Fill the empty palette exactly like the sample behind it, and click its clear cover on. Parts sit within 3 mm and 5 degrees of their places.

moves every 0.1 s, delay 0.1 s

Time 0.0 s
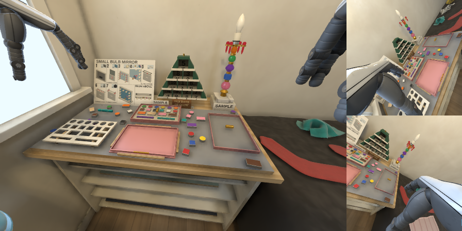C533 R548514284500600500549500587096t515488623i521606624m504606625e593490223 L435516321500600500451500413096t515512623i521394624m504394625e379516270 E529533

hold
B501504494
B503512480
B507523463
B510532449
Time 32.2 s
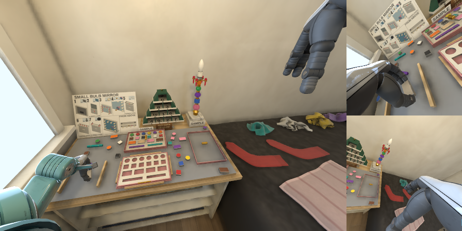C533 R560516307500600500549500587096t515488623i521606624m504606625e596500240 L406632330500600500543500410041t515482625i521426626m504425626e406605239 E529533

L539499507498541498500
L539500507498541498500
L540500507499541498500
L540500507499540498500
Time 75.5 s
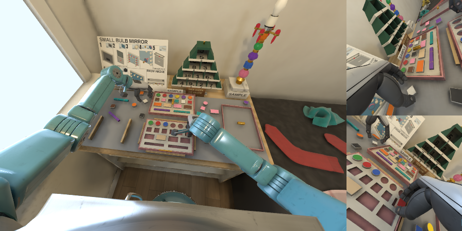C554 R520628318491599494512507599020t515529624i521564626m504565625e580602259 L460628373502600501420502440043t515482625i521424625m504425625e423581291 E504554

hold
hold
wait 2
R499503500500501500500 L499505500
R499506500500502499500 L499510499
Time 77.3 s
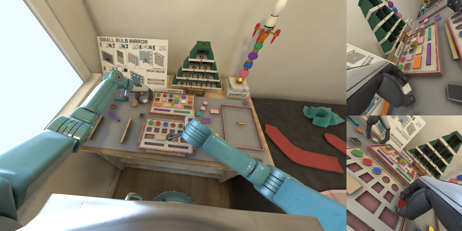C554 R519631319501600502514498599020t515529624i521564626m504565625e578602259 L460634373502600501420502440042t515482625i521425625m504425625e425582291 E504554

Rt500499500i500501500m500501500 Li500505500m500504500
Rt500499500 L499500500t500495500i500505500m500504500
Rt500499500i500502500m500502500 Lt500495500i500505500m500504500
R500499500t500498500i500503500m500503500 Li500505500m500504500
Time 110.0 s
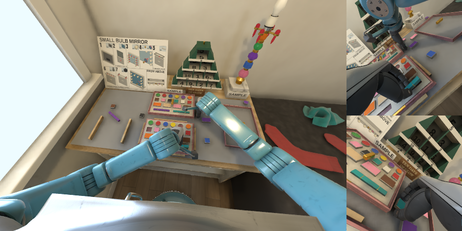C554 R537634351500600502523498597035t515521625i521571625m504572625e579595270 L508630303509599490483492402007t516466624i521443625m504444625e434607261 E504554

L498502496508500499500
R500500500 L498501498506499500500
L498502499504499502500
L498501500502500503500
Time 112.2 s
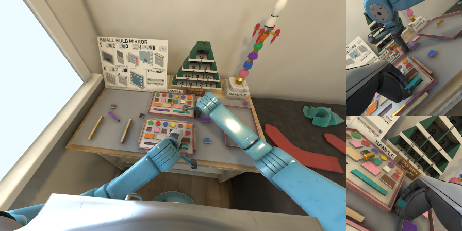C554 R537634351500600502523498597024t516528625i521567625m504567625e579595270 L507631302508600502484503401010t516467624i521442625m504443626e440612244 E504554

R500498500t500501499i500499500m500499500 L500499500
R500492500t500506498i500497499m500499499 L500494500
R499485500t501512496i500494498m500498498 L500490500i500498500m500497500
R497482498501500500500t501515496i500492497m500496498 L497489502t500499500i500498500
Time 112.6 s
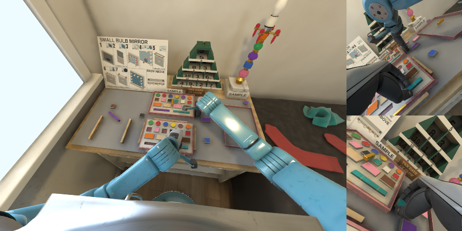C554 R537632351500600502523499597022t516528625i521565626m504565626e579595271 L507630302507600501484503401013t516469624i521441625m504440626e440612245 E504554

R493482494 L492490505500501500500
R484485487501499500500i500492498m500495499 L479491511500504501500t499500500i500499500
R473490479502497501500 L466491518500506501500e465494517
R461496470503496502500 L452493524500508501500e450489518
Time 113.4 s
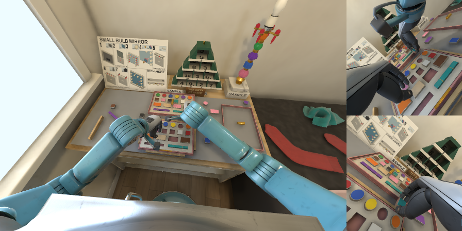C554 R513625332496599509516492598020t516530624i521565625m504565626e569601264 L477623318505600501466503406015t515468624i521438625m504438626e409602253 E504554

R467508473502497502500 L439501531500511502500
R479506483501498502500 L438502531501511501500
R489503491 L438503531501510501500
R495501497500499500500 L439506531500510501500
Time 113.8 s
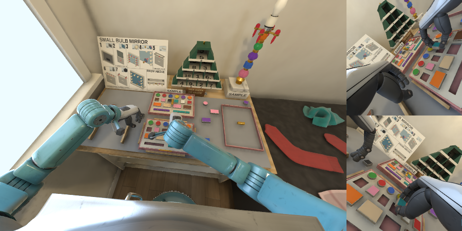C554 R501628323493599512513489599020t516530624i521565625m504565626e565603261 L454624329503600501452502412015t515468624i521438625m504438626e395592254 E504554

L441509530500510501500
L448509526501509501500
L459508521501508501500
L474506514501505501500
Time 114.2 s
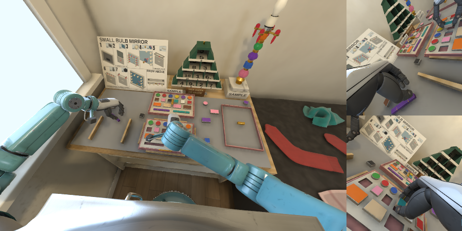C554 R500628322493599512512489599020t516530624i521565625m504565626e564603261 L429627342502600501441502420015t515469624i521438625m504438626e386582257 E504554

L487504507500503501500
L496502502
L499501500
hold
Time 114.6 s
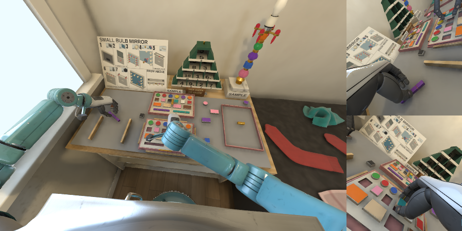C554 R500628322493599511512489599020t516530624i521565625m504565626e564603261 L421628346502600501436502423015t515469624i521438625m504438626e386581259 E504554

hold
hold
R501504499 L499506500t500505500i500494500m501495500
R501507498 L499511500500499500500t500507500i500492500m501493500
R500507498 L499512499
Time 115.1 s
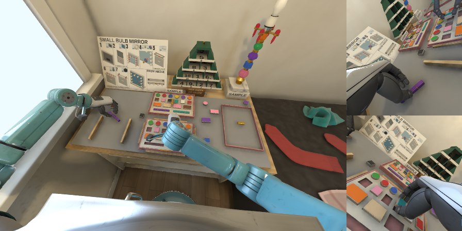C554 R500629322493599511512489599020t516530624i521565625m504565626e565604260 L421630346501600501436502423020t515471624i521436625m504435626e386582259 E504554

R500504499 L500510500
R501502499 L500508500
R502501498 L500505500
R501501500495501496500
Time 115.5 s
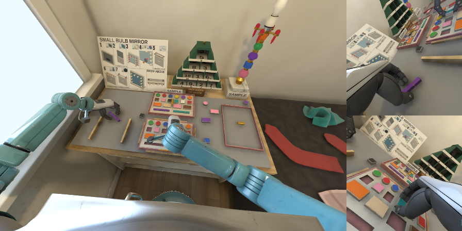C554 R500631321493599511512489599020t516530624i521565625m504565626e565604260 L421634346501600501437502422029t515475624i521431625m504431626e387583259 E504554

R499502502491501492500
R498501502492500494500i499491497m500495497
hold
hold
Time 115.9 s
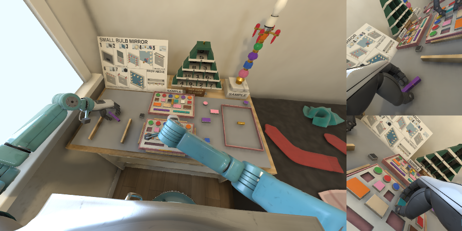C554 R500631321500600503512497599020t515530624i521565625m504565625e561602263 L421634346501600501437502422030t515475624i521431625m504431626e387583259 E504554

hold
Rt501509498i500493498m500496499 Lt500497500i500503500m500504500
Rt500503500i500498500m500499500 Lt500495500i500505500m500506500
Rt500499500i500501500m500501500 Lt500495500i500505500
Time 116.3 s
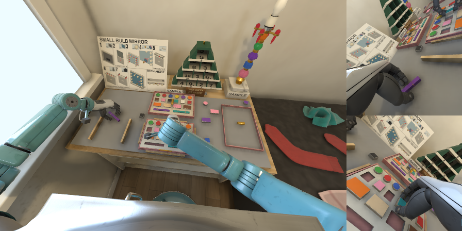C554 R500631321500600502512498599020t515530624i521565625m504565625e561602263 L421634346501600501437502422029t515475624i521431625m504431626e387583259 E504554

Rt500499500i500501500m500501500 Lt500496500i500505500m500506499
Rt500498500i500502500m500502500 Lt500496500i500505500m500506499
R500500500 Li500505500m500506500
R500495500 Lt500496500i500506500m500505500
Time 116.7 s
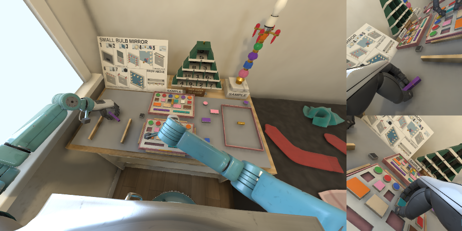C554 R500631321500600502512498599024t515528625i521567625m504567625e561602263 L421634346501600501437502422015t515469624i521438626m505440625e387583259 E504554

R500490500t500498500 L500498500t500496500i500506500m500505500
R503488502t500498500 L500492500t500498500i500506500m500503500
R509490504500501500500 L501484500i500502499m500501499
R523491511500503500500 L504481500500499500500t501493498i500504498m500501499
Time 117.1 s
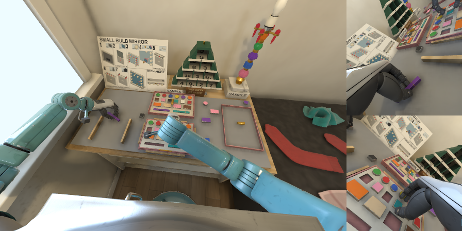C554 R501628321500600502512498599026t515526625i521568625m504568625e561602264 L421633346501600502437502422009t515468625i521443626m504444626e387582259 E504554

R538492518500504500500e525496506 L509481500500498500500t501488496i500506497m500503498
R553494525500506500500e535494505 L522485500499494499500t501485495i500507497m500504498
R563495529500507500500e539493503 L536489498497491499500t501487496
R568497531500508500500e539491501 L550494490496487499500t501487496i499508497m500505498
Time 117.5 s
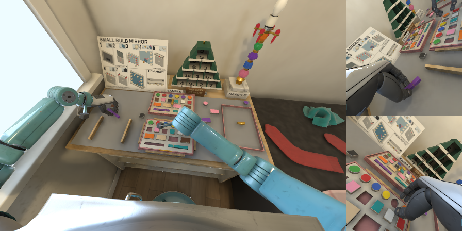C554 R516624328500600502518498598027t515526625i521568625m504568625e570600266 L425625346502600501440502420007t515466624i521444625m504443625e386581259 E504554

R569499532500508499500 L558497482496485499500e523523503
R569499532500508499500 L562500471496483498500
R568499532501508500500 L562502461495483498500
R568500532501508500500 L560505451495483498500
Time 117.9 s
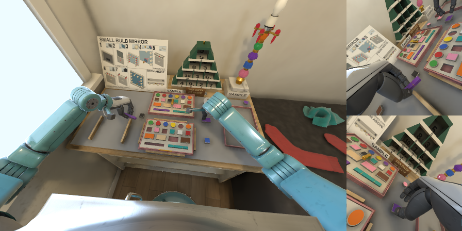C554 R544624342501600501529498596027t515526625i521568625m504568625e586596266 L449624338504600496458498409007t515466624i521443625m504444625e395590261 E504554

R568500532500508500500 L558507444495483498500
R568501531500508500500 L550507444496485499500
R568503531501508500500e518482508 L540506450497488499500
R568506531501507499500 L525504466498493499500
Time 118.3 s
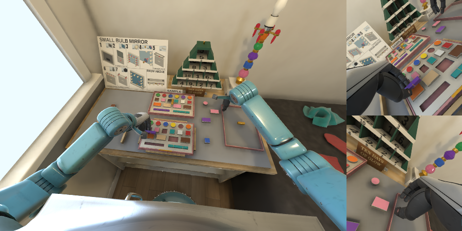C554 R573624355500600501540499592027t515526625i521568625m504568625e595590267 L473626316508599491481492402007t515466624i521443625m504444625e410602255 E504554

R566507531500507499500 L513503482498496499500
R557509527500507500500 L505502493
R545508521501506500500 L501501498
R529506513
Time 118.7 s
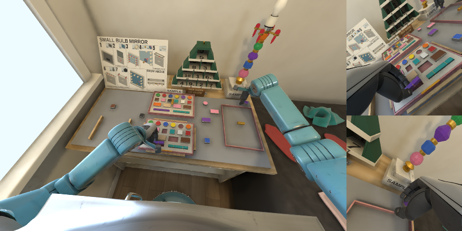C554 R601626368500600501549499587027t515526625i521568625m504568625e599582273 L481628305510599489488490401007t515466624i521443625m504444625e416606250 E504554

R514504507
R504502503500501499500
hold
hold
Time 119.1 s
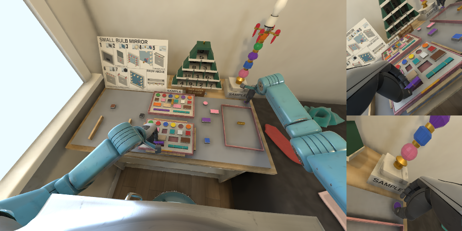C554 R609628372501600502552498585027t515526625i521568625m504568625e598579277 L480628305510599489488490401007t515466624i521443625m504444625e416606250 E504554

R500501500
hold
hold
hold
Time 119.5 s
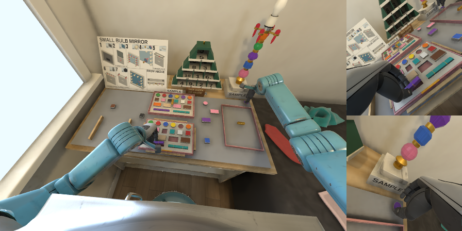C554 R609628372501600502553498585027t515526625i521568625m504568625e597579277 L480628306510599489488490401007t515466624i521443625m504444625e416606250 E504554

Rt500495500i500505500m500505500 L500503500500502500500
R500501500t500491500i500509500m500509500 L500507500500504500500
R500505500 L500507500
R501510499500499500500 L501505500
R500511499 L501502501
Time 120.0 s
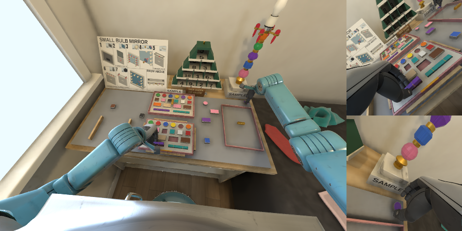C554 R609629372501600502553498585041t515519625i521575626m504575625e597579277 L480630306509599489485490402007t515466624i521443625m504444625e415606250 E504554

R500510499 L501501502501500500500
R500507500 L499501500505500500500
R500505500 L499502498509499499500
L498502497509499499500
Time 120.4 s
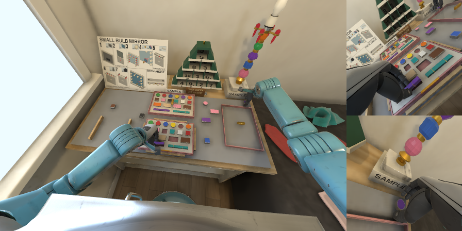C554 R610633371501600502552498585045t515517625i521577626m504577625e596580277 L480630306509599491485493401007t515466624i521443625m504444625e414606248 E504554

L498501498506500500500
L498501499503500502500
hold
L499500500501500502500
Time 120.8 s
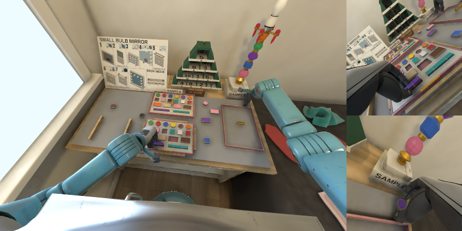C554 R609634372501600502552498585045t515517625i521577626m504577625e596580277 L480631306509600501485502401007t515466624i521444625m504444625e412605244 E504554

hold
hold
Rt500505500i500497500m500497500 Lt501490497i500506498m500504498
Rt500507500i500495500m500495500 Lt500497499i500502499m500501499
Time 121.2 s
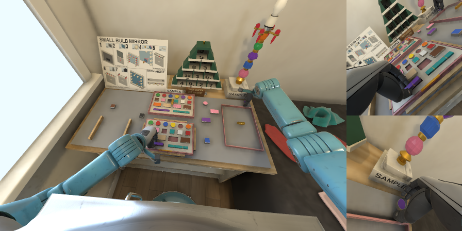C554 R609634372501600502552498585044t515517625i521577626m504577625e596580277 L479631306507600502485503401007t515466624i521444625m504444625e412606244 E504554

Rt500507500i500495500 Lt500501500i500499500m500499500
Rt500506500i500495500m500495500 Lt500501500i500499500m500499500
Rt500505500i500495500m500495500 Lt500502500i500498500m500498500
Rt500505500i500495500m500495500 L500499500t500502500i500498500m500498500
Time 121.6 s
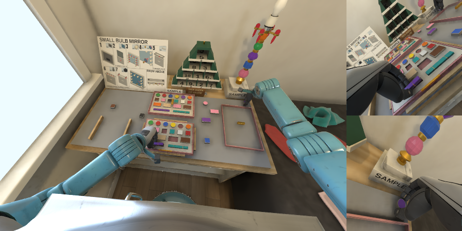C554 R609634372501600502552498585031t515525625i521571626m504571625e596580277 L479631306507600502485503401010t516468624i521442625m504442625e412606244 E504554

Rt500505500i500494500m500495500 L500495500m500498500
R500498501t500505500i500494500m500495500 L500490500i500498500m500497500
R500492500t500500499i500497500m500495500 L499489503t500499500i500498500m500497500
R499485500t500502499m501500500 L497490508
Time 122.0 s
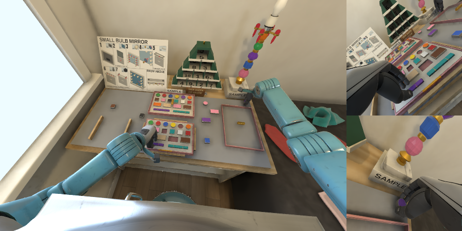C554 R609632372501600502552498585022t515528625i521565626m504565626e596580277 L479628306507600502485503401015t515469624i521439625m504439625e413606246 E504554

R496482498500499500500t500508498i500496498m501499499 L492490519500501501500
R490482496500496500500t501513497i500493498m500498499 L486492531
R476486490501490500500t501516496i500491497m500496498 L479495543500500502500
R461490483502483500500 L475498551500501503500
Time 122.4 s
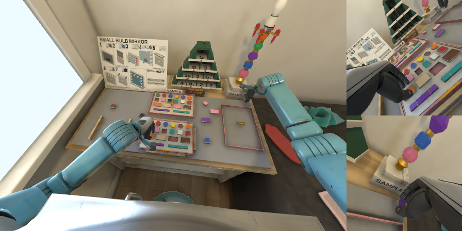C554 R604625370501600503546497589020t515530624i521565625m504565625e599581274 L473625318505600502484502401015t516468624i521439625m504438625e411603254 E504554

R446494477502476500500i499490497e513513476 L474502555501501503500
R435497473502472500500t501513496e511511478 L475506555501501502500
R429499470502470500500 L477508547501500502500
R427500469502469500500 L481507538501500502500
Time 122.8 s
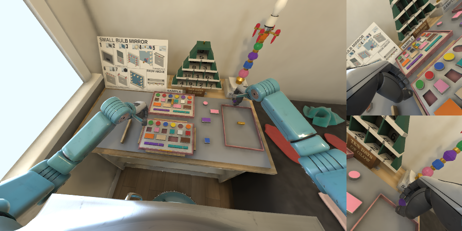C554 R579623359500600506509494599019t515530624i521565625m504565625e604586264 L463627340502600502483502401015t516468624i521438625m504438625e409598264 E504554

R427501469502468500500 L488505524
R428501469502468500500 L495503513
R428502469502468501500 L498502505
R427503470502469501500
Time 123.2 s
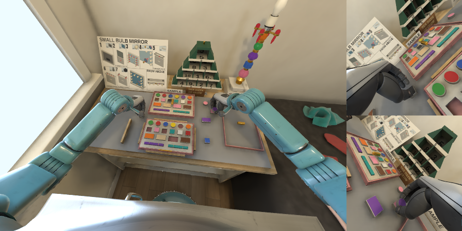C554 R552624347498600509470491595019t515530624i521565625m504565625e603589261 L459628348501600502483502401015t516468624i521438625m504438625e410596267 E504554

R428506470502469500500 L500501500500500501500
R430508471502470500500 L500500500
R440508475502474501500
R452507480502479501500
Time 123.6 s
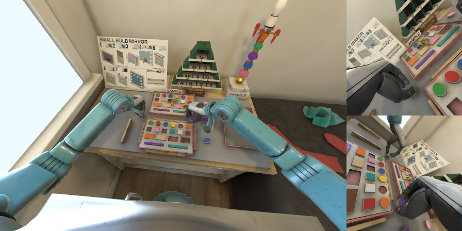C554 R522626335494599510432488572019t515530624i521565625m504565625e596592264 L459628348500600502483502401015t516468624i521438625m504438625e410596268 E504554

R469506487501486500500
R484504493500493500500
R494501497500497501500
hold
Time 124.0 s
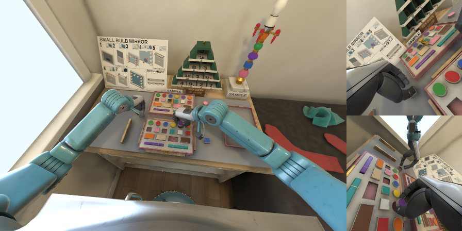C554 R511628330492599511420487559019t515530624i521565625m504565625e590593267 L459628348500600502483502401015t516468624i521438625m504438625e410596267 E504554

hold
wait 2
R501504499 Lt500506500i500494500m500495500
R502507498 Lt500511500i500488500m500489500
R501506498 L500501500t500513500i500487500m500487500
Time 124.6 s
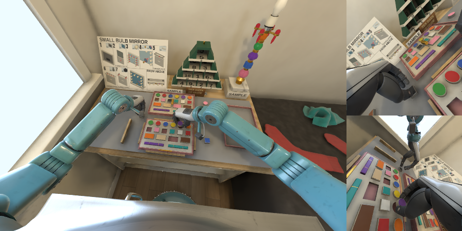C554 R511629329491599511420486559019t515530624i521565625m504565625e590594266 L459628348500600502483502401017t516469624i521438625m504437625e410596267 E504554

R501504499 L500502500
R501502498 L500506499500501500500
R502501497499500499500 L500510499500502499500
R501502499494500496500t502513497m500495499 L500511499
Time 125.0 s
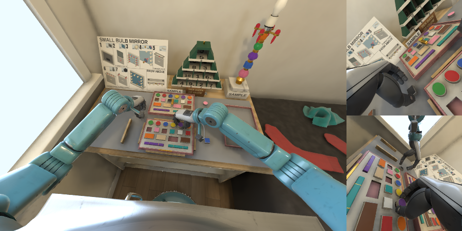C554 R511630329491599511420486559019t515530624i521565625m504565625e591594265 L459629347500600502482502402041t515481624i521425625m504424625e410597267 E504554

R499503502491500493500 L500509500500500500500
R498502503493500494500 L500507500
L500505500
hold
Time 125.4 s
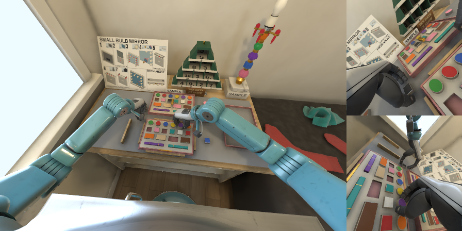C554 R511631329498600502420498560019t516530625i521564625m504565625e588592270 L459633347500600502481502402042t515482624i521425625m504424625e410597266 E504554

hold
hold
Rt501507498i500495499m500498499 Lt500494500i500505500m500505500
Rt500501500i500500501m500499500
Rt500499500i500501500m500501500 Li500505500m500505500
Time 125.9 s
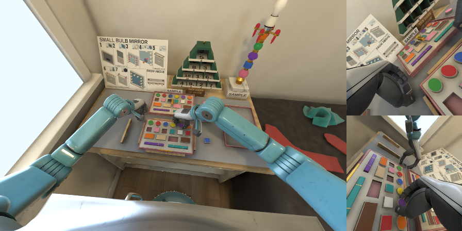C554 R511631329499600501420498560020t516530625i521565626m504565625e587592270 L459634347500600502481502402038t515479624i521427625m504426625e410597266 E504554

Rt500498500i500502500m500502500 Lt500496500i500505500m500505500
Rt500498500i500503500m500503500 Lt500496500i500505500m500505500
R500500499t500497500i500503500m500503500 Li500505500m500505500
R500496499t500496500i500505500 Lt500496500i500505500m500505500
